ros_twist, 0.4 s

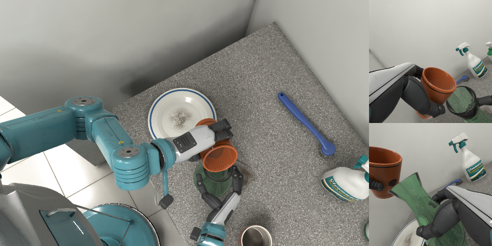R 493 3 125, 15 96 -23, 99 -15 0, 67, tips 15 7 124, 21 86 125, 4 92 125. L 507 44 269, 48 -9 -88, -88 -9 -47, 64, tips 15 -5 124, 21 -85 125, 4 -85 125. Camera 350 -88 1082, 14 25 -96, 86 -50 0

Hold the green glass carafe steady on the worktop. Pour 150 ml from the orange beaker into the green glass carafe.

right_twist: {linear: {x: 0.000, y: 0.000, z: 0.000}, angular: {x: 0.00, y: 0.00, z: 0.00}}
right_gripper: {position: 0.052}
right_thumb: {thumb_x: 0.000, thumb_y: 0.000, thumb_z: 0.000}
right_index: {index_x: 0.000, index_y: 0.000, index_z: 0.000}
right_middle: {middle_x: 0.000, middle_y: 0.000, middle_z: 0.000}
left_twist: {linear: {x: 0.000, y: 0.000, z: 0.000}, angular: {x: 0.00, y: 0.00, z: 0.00}}
left_gripper: {position: 0.050}
left_thumb: {thumb_x: 0.000, thumb_y: 0.000, thumb_z: 0.000}
left_index: {index_x: 0.000, index_y: 0.000, index_z: 0.000}
left_middle: {middle_x: 0.000, middle_y: 0.000, middle_z: 0.000}
